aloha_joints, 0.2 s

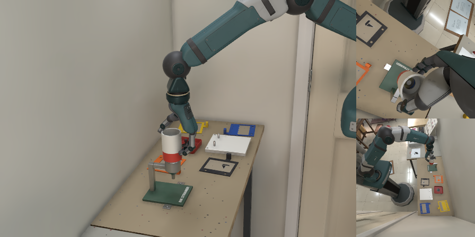R joints -38 52 72 57 -144, 570 363 191, 60 2 -80, -80 -3 -60, 73, tips 16 3 125, 24 91 127, 7 91 125. Torso joints 776. Camera -66 1324 743, 50 -78 -39, -85 -52 -4
[-0.670, 0.904, 1.250, 0.988, -2.512, 0.76, 0.016, 0.003, 0.125, 0.024, 0.091, 0.127, 0.007, 0.091, 0.125, 0.776]

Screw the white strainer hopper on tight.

[-0.679, 0.942, 1.181, 1.019, -2.171, 0.61, 0.016, 0.014, 0.125, 0.023, 0.089, 0.127, 0.006, 0.088, 0.125, 0.776]
